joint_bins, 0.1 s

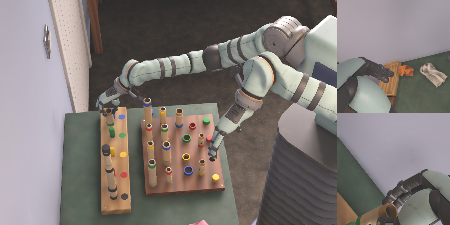R joints 6 45 22 73 48 -68 29, 410 -659 151, 3 -6 -100, 82 -57 6, 16, tips 13 22 104, 21 50 106, 5 52 105. L joints 122 23 -75 63 119 -107 100, 503 -79 597, 0 0 -100, -100 0 0, 81, tips 13 10 103, 18 -89 104, 3 -90 105. Torso joints 410. Base. Camera 1174 382 1668, -46 -45 -77, -69 73 -1

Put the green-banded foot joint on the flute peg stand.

129 128 127 126 127 130 126 5 128 128 128 128 128 128 128 128 128 128 128 128 128 128 128 128 255 128 128 128 128 128 128 128 128 128 128 128 128 128
